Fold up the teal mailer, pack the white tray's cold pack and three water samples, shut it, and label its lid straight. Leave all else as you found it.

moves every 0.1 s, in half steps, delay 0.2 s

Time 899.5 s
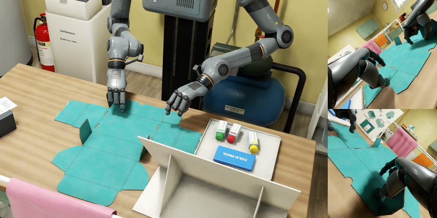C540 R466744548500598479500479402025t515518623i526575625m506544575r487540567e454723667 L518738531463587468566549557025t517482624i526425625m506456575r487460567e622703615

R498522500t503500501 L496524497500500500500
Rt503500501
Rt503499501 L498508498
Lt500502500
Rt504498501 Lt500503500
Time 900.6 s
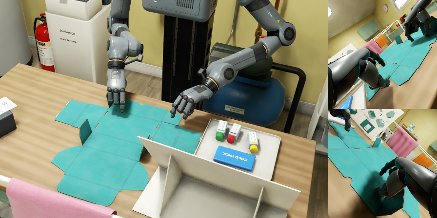C540 R465744548500598480501480402025t516518624i526575625m506544575r487540567e453723667 L522739530462587467566550556027t517484624i526425625m506456575r487460567e624702616

L496520497
hold
Rt504498501
hold
hold
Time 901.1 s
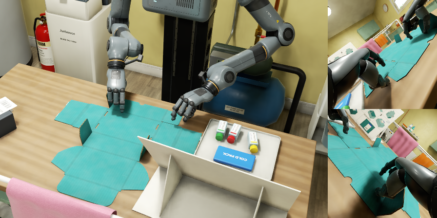C540 R465744548500598480501480402025t517518623i526575625m506544575r487540567e453723667 L522743531462587467566550556024t517481623i526425625m506456575r487460567e623703617

L494508499
L488508500t500502501
L484508501t500503501
L483506503
L483508503
Rt504497502 L484506501t502504500
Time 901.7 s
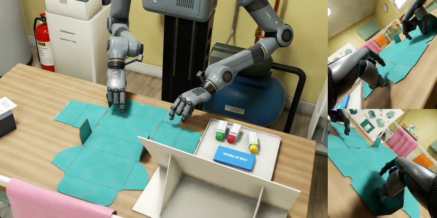C540 R465744548500598480501480402025t517518623i526575625m506544575r487540567e453723667 L520743531462587467566550556024t516480624i526425625m506456575r487460567e621704617

L490504500t503504500
L492500499
L494496499t506502501
L496492499
Rt505498500 L496490499t506499500
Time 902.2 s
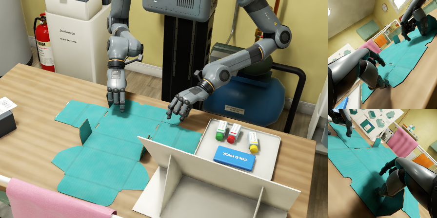C540 R465744548500598480501480402025t516517624i526575625m506544575r487540567e453723667 L518742532463587467566550556028t513485623i526425625m506456575r487460567e620706617

R500524500 L496488501t506497500
L492480501t506496500
L488474502t506495500
L483472503t507494500
L479474505t507493500
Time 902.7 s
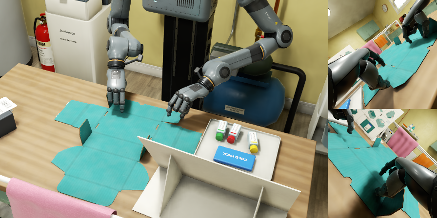C540 R465744548500598480501480402026t517517624i526575625m506544575r487540567e453723667 L518738532463587467567550556031t515487624i526425625m506456575r487460567e621705616

L475478506t507492500
L477482506t508491499
L498492498t509490499
L522506489t509490499
L531528485t506492499
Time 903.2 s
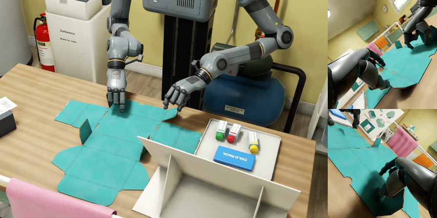C540 R465744548500598480501480402025t517517624i526575625m506544575r487540567e453723667 L515731533463587467567549555029t515486624i526425625m506456575r487460567e620705614

L529542486t499500500
Rt503497500 L518550491t495504501
R504522499 L505548495t494505501
L494532499
L488514502
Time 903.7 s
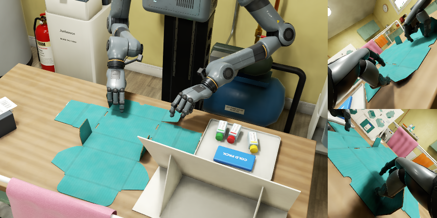C540 R465744548500598480501480402025t518518623i526575625m506544575r487540567e453723667 L521740531462587468566550556023t520480623i526425625m506456575r487460567e623703616

Rt503498501 L483506503
L481502503t501502500
L483492503
L481480503t501503500
L477474504
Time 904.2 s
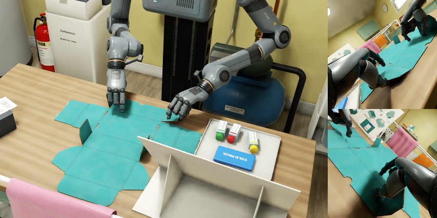C540 R465744548500598480501480402026t517517623i526575625m506544575r487540567e453723667 L517742532462587467566550556025t516482623i526425625m506456575r487460567e619706618

R500522500 L470472507
Rt504498502 L462474510500494500500t503500501e473522502
L456478511502488500500t503499501e455536515
L452484511505480497500
Rt504498501 L450490510507472493500t502498500
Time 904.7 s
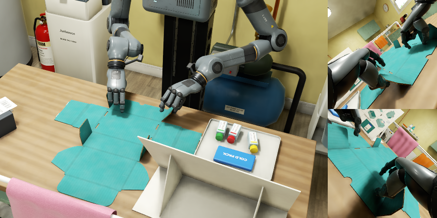C540 R465744548500598480501480402025t517517624i526575625m506544575r487540567e453723667 L510735534463587466565550558028t516485624i526425625m506456575r487460567e616709617

L448502508512468490500
L450516506514470488500t501497500
L461528504514478490500t501497499
Rt504497500 L473536502511488492500
L488526500507494495500
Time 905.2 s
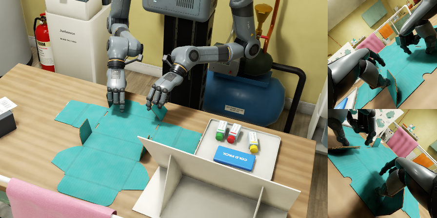C540 R465744548500598480501480402025t517518624i526575625m506544575r487540567e453723667 L498736538478592467551539576026t517483624i526425625m506456575r487460567e593721624

Rt503497500 Lt500499500
L498504498
Lt500501500
Lt500501500
Lt500502500
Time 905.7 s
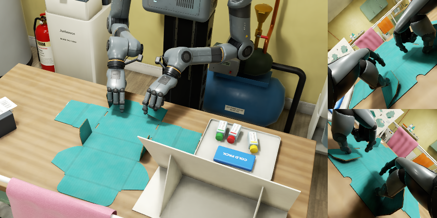C540 R465744548500598480501480402025t517518624i526575625m506544575r487540567e453723667 L496740538482594470549535580024t518481623i526425625m506456575r487460567e586723624

hold
hold
L501502496t499502501
L502500498
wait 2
Rt502497501 Lt500501500
hold
R503504492498498500500 L503482494502502498500
R505472481498492500500 L507442491505506497500
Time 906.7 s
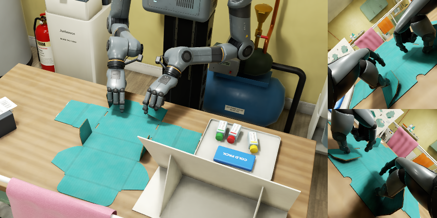C540 R465744548500598480501480402025t517517624i526575625m506544575r487540567e453723667 L496740538482594470549535580026t517482624i526425625m506456575r487460567e586723624

R497454457496488499500t502498500 L503416484507508495500
R485464431496488499500t499501500 L487418478509510493500
R475488415496490499500t498502499 L463442466509510493500t500499500
R472496408496490499500 L434474455509510493500e441492410
R468498410498488500500 L419496447507508495500e452478397
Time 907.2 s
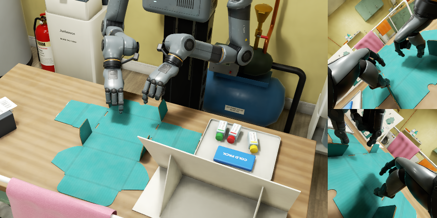C540 R464737537502598479509479403027t518515624i526575625m506544575r487540567e448722657 L495723535484596477555528578026t516483624i526425625m506456575r487460567e583723613

R465502413498488500500t499501500 L415502446507508495500e453470399
R463508417496488499500 L436502457505506497500e465474426
R459512416496488499500 L469500481502504500500e485486465
R458516433496492499500
R462524461498496500500
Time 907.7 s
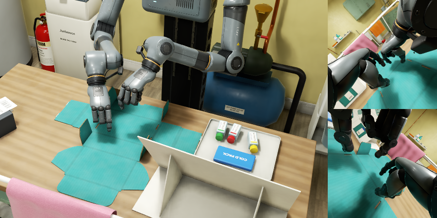C540 R454738513505597477519477405025t517517624i526575625m506544575r487540567e440716636 L476722523488598484562520576026t517482624i526425625m506456575r487460567e570718589

R466524486498498500500
R469512501
R472504508
R474500512
R474500512
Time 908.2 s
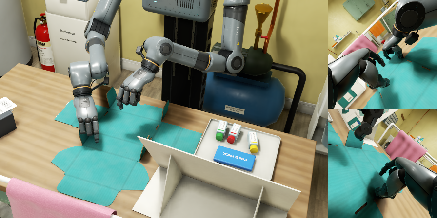C540 R445743506506597476522476406025t516518624i526575625m506544575r487540567e436711628 L476722523487598484562521575026t517482624i526425625m506456575r487460567e570717588

R472502510
R472502510t500499500
R472500510
R481500507
R491500503
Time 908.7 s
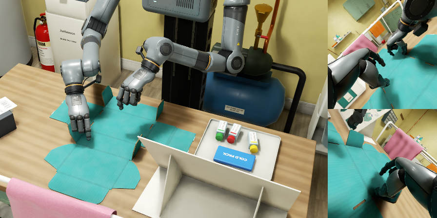C540 R438743509506597476522476406024t517518624i526575625m506544575r487540567e433711631 L476722523487598484562521575026t517482624i526425625m506456575r487460567e570717588

hold
R500500500
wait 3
R502500502 L500498502
hold
R500500502 L500498502
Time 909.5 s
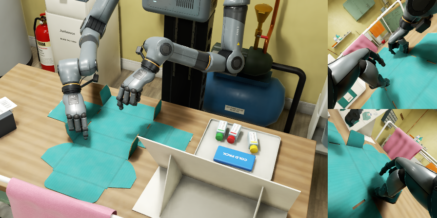C540 R436743509505597476522476406025t517518624i526575625m506544575r487540567e431710632 L476722523487598484562521575026t517482624i526425625m506456575r487460567e570717588

hold
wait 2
R489500504
R484496512
R505480531496500499500
R532466554492502499500
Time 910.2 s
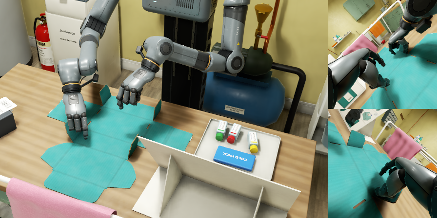C540 R435743510505597476522476406025t517518624i526575625m506544575r487540567e431710632 L476722523487598484562521575026t517482624i526425625m506456575r487460567e570718588

R539464573492504499500
R528470581492504499500 L500504502
R503478582490504498500 L487534494500504500500
R476484575490504496500 L474564488500506500500
R446492558492504497500 L472570487500506500500
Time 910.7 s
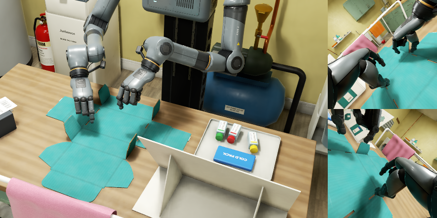C540 R441735525506595470520470407025t517517624i526575625m506544575r487540567e432715648 L476722523486598484562521575026t517482624i526425625m506456575r487460567e570718588

R424498543492504497500 L477562490500504500500
R415500537492502499500 L487550494500504500500
R413502537492502499500 L494538499
R415508537492504499500 L498530502
R417514537490504498500e482478540 L498530502
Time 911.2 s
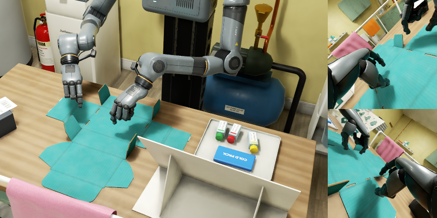C540 R426733540506592462516461409025t517517624i526575625m506544575r487540567e428713667 L470738520486598485566520572026t517482624i526425625m506456575r487460567e568718589

R419520536490504498500 L498532502
R424524532492504499500 L498530502e509498495
R450526520 L498526500e511498492
R477530506 L500526498t502501500e506500499
R492532497 Lt503501500
